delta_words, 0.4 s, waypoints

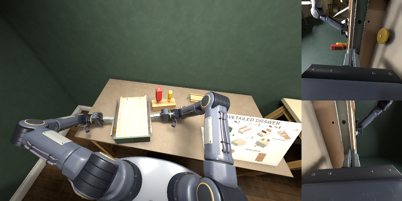R 6 697 414, -99 8 -6, -8 -100 0, 1. L -271 698 395, 100 8 6, -8 100 0, 1. Base. Camera 1582, 0 78 63, 100 0 0

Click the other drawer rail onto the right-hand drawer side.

R down 10 near 1 tipaway 0 close 1 L right 4 down 9 near 1 tipaway 0 close 1 B500500500
